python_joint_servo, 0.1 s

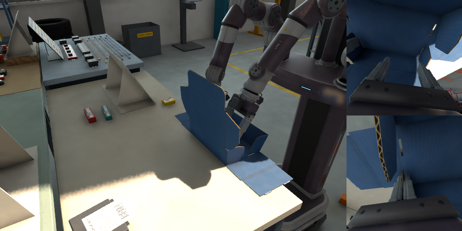R joints -10 48 11 99 -25 5 31, 526 -118 832, 30 1 -95, -5 100 0, 6. L joints -20 14 53 82 -62 10 79, 509 58 899, 47 -1 -88, 1 100 -1, 75. Torso joints 703. Base. Camera 1014 622 1404, -37 -77 -52, -89 45 -3
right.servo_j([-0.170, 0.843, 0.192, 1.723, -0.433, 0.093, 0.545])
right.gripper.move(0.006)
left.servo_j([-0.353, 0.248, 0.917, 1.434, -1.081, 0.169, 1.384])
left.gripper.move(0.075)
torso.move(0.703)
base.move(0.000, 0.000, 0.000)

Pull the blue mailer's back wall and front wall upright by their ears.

right.servo_j([-0.170, 0.877, 0.171, 1.711, -0.407, 0.106, 0.512])
right.gripper.move(0.000)
left.servo_j([-0.241, 0.080, 1.118, 1.401, -1.196, 0.120, 1.395])
